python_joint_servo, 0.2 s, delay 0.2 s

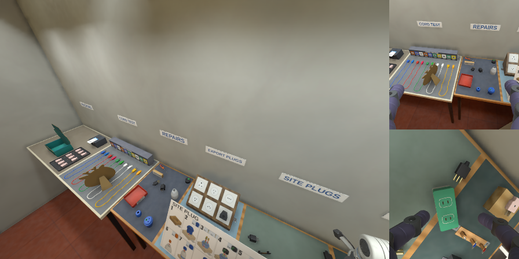R joints -11 2 56 103 -23 -86 59, 159 -577 119, 0 -26 -96, 1 -96 26, 62, tips 0 -40 146, 0 39 147. L joints 94 131 -68 116 -56 38 165, 264 534 555, 80 -33 -50, -38 -92 0, 126, tips 0 75 146, 0 -74 147. Torso joints 614. Base. Camera 101 -8 805, 84 -9 -54, -11 -99 0
right.servo_j([-0.188, 0.043, 0.969, 1.793, -0.400, -1.493, 1.021])
right.gripper.move(0.062)
right.move_thumb(0.000, -0.040, 0.146)
right.move_index(0.000, 0.039, 0.147)
left.servo_j([1.643, 2.282, -1.190, 2.018, -0.969, 0.667, 2.887])
left.gripper.move(0.126)
left.move_thumb(0.000, 0.075, 0.146)
left.move_index(0.000, -0.074, 0.147)
torso.move(0.614)
base.move(0.000, 0.000, 0.000)

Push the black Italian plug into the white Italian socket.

right.servo_j([-0.116, 0.187, 1.042, 1.568, -0.756, -1.453, 0.703])
right.gripper.move(0.063)
